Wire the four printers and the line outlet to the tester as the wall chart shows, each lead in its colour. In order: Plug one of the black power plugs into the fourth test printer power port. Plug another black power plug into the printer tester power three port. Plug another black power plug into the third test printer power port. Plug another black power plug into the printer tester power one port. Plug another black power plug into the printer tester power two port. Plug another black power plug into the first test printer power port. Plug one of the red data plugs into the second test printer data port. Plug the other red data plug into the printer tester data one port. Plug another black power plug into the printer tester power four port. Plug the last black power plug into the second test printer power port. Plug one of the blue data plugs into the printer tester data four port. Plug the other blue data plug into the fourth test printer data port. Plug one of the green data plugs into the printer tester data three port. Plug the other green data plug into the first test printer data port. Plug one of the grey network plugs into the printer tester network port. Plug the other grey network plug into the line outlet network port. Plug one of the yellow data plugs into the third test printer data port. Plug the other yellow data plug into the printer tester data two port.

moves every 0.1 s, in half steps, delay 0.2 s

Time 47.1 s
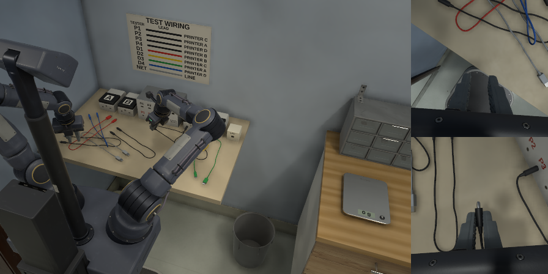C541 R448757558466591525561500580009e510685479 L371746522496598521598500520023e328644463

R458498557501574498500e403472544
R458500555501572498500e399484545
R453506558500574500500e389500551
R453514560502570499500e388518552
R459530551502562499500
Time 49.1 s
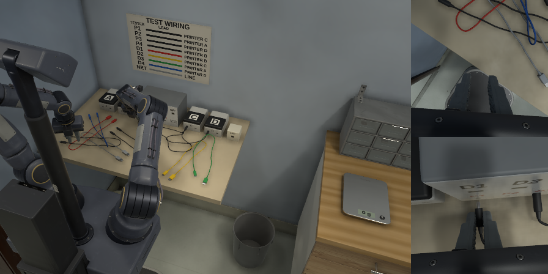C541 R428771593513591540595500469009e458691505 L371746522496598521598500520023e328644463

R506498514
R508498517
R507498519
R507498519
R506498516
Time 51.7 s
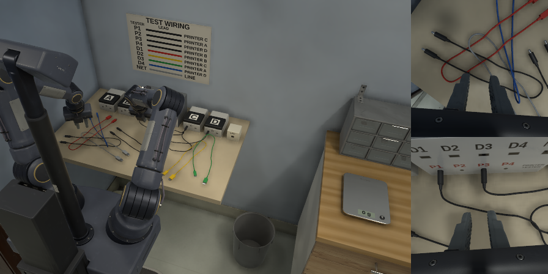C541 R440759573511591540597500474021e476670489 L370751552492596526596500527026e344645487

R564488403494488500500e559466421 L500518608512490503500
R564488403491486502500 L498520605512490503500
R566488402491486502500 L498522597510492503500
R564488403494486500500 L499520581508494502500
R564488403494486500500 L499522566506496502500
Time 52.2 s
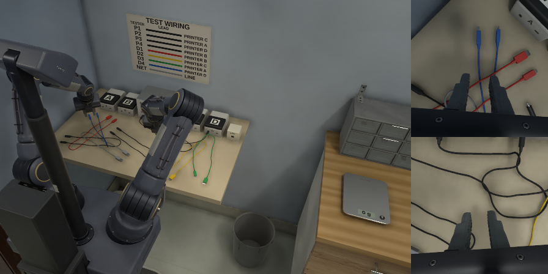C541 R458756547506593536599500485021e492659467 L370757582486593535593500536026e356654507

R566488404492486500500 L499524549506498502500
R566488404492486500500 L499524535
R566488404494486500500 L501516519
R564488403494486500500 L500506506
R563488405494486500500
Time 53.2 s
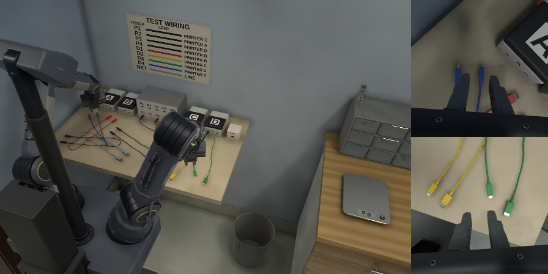C541 R495750494497597525599501511021e484644419 L370766602483591539592500540026e361665520

R556490418496492499500
R549492426496494499500
R541492441496494499500
R532494453
R519496468
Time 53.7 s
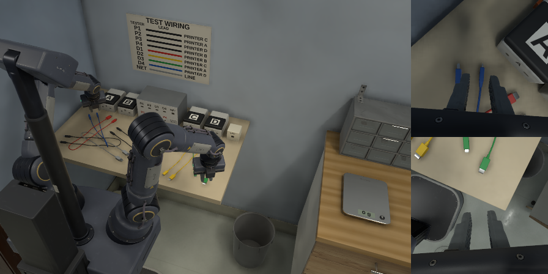C541 R510747471495598522598500519021e471641414 L370766602483591539592500540026e361665520

R508498486
hold
hold
hold
hold
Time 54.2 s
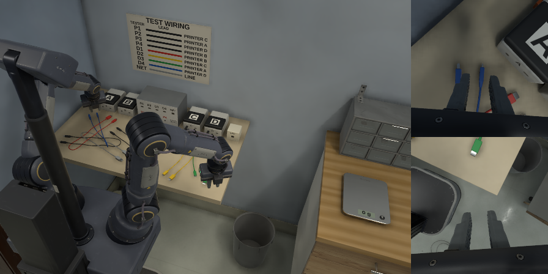C541 R515746464495598521598500520021e470641414 L370766602483590539592500540026e361665520

hold
R499500498
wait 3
L497520503494498498500
L496540507489498495500
L496544505487500494500
L498532501489500495500
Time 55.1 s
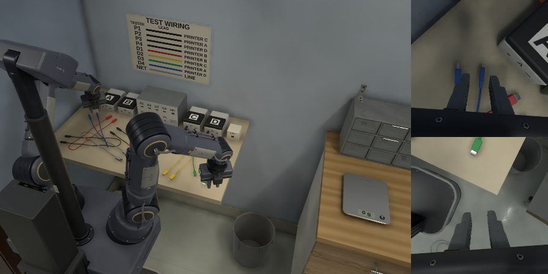C541 R515747464495598520598500520021e470641414 L370769603483592536591500541026e361667521

L499520498489500495500
L495512495491498495500
L488506492493492496500
L476502487493486496500
L468498481491480494500
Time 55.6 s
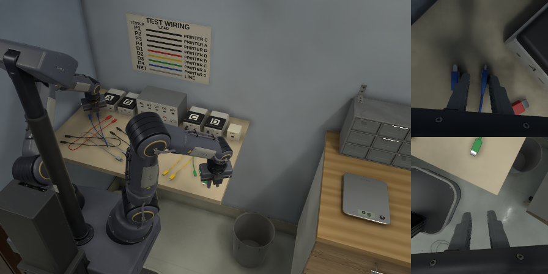C541 R515747464495598520598500520021e470641414 L369776603487595527591500541026e358673526

L461498475491474494500
L456500469493470496500
L455498467493470496500
L456498463495470496500
L464500465497472497500
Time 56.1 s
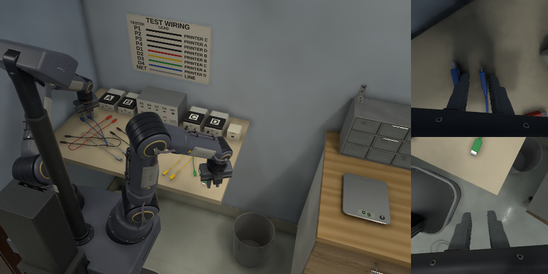C541 R515747464495598520598500520021e470641414 L359776597487598517579500561026e354673526

L475500470499478498500
L481498478498484499500
L491492489
L495488495500498500500
L496490493500496500500
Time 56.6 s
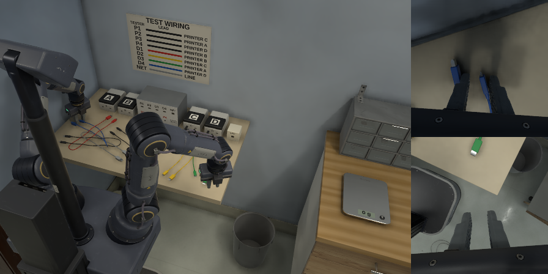C541 R515747464495598520598500520021e470641414 L352776590486598511565500576026e351669523

L492494490500494500500
L491498487500492500500
L491498487500492500500
L494486492503496503500
L499476496505498505500
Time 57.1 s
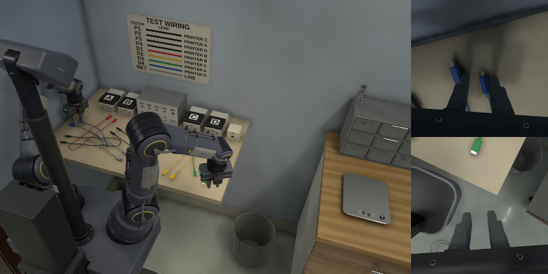C541 R515747464495598520598500520021e470641414 L350774588486598511561500580026e351668521

L501480498
hold
hold
hold
hold
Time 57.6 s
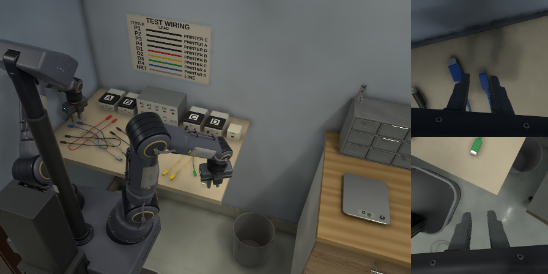C541 R515747464495598520598500520021e470641414 L349771587483598512559500580026e352665519

hold
hold
L511484497501500502495
L524470494
R499500498 L544460489503502503500
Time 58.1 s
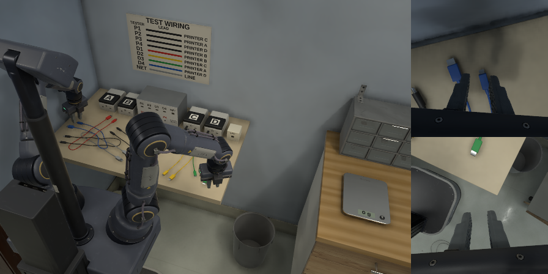C541 R515747464495598520598500520021e470641414 L350771587483598512559500580026e352665519

L562460486505504505500
L586466482508504510500e545480479
L603474478509502513500
L610486478509504513500
L610494478509504511500
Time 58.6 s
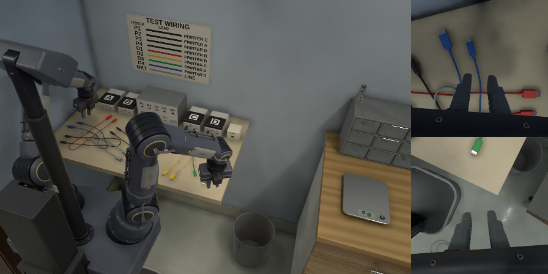C541 R515747464495598520598500520021e470641414 L367762584478596518561500579021e359660514

L599502477508504510500
L590506481508502508500
L575510485507502506500
L559516487503502505500
L542520491501502502500
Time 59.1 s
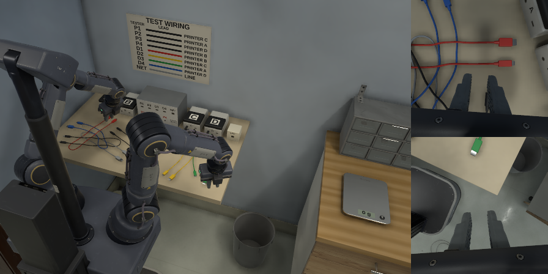C541 R515747464495598520598500520021e469641414 L394762579469592526564500577021e379660510

L529520493
L513512497
hold
hold
L497498497
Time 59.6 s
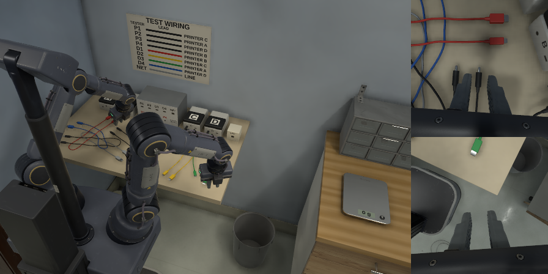C541 R515747464495598520598500520021e469641414 L403766577467591527564500577021e388664511

L497502497
L499516498502498501500
L501532498
L501540498
L498540499
L496530499
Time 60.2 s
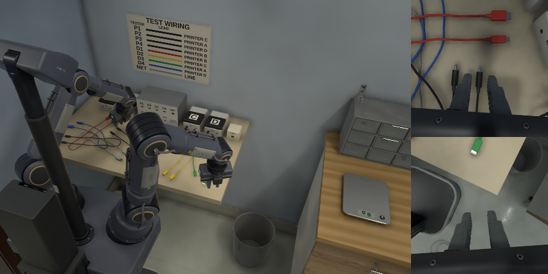C541 R515747464495598520598500520021e469641414 L403770577467590527564500577021e390665511

L499522498
L499510498
hold
R498498499 L499504498498500499479
hold
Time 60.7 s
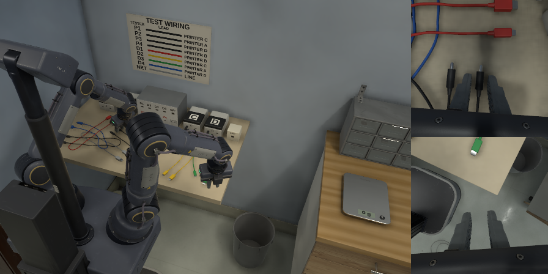C541 R515747464495598520598500520021e469641414 L403776577467590527564500577021e392669513

hold
hold
hold
hold
L497504497500500500500
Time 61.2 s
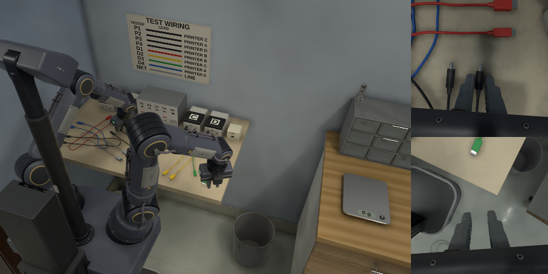C541 R515747464495598520598500520021e470641414 L403776577467591527564500577014e392669514

hold
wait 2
L497490497
L499472498500502500500
L510448501500518500500
L522436504500536500500
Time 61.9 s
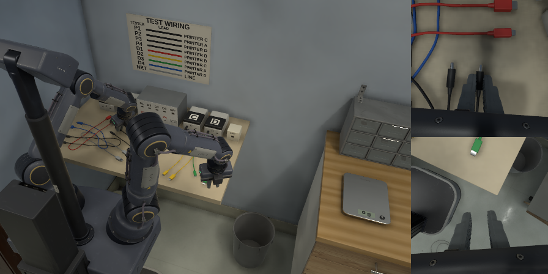C541 R515747464495598520598500520021e469641414 L403775577467590527564500577009e392668513

L539446509500554500500
L556462513500564500500e469482498
L567476514500570500500
L569488515500572500500
L569496513501572498500
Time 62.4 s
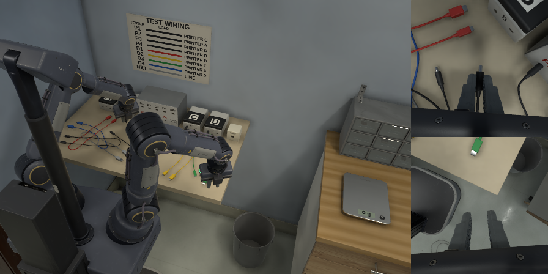C541 R515747464495598520598500520021e470641414 L413762579482591538590500543009e385661510

L569500513501568498500
L567508512500560500500
L559516510500552500500
L540528513500536500500
L522534516501518498500
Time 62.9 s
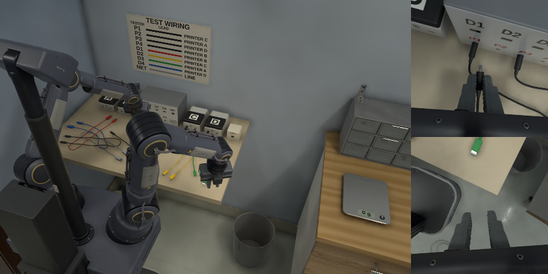C541 R515747464495598520598500520021e470641414 L433763583507591542598501482009e380664515

L510532515501506498500
L504522509500502500500
L501510504
hold
hold
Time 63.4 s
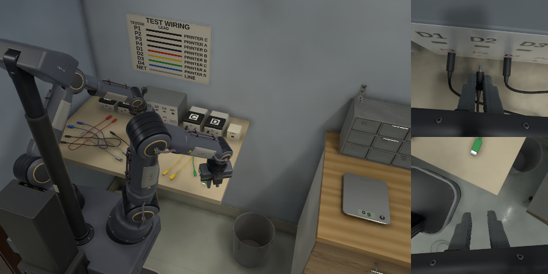C541 R515747464495598520598500520021e470641414 L437770587513591540595500469009e382671521

hold
hold
L496498499
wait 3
L498496508498500501500
L500496516494500500500
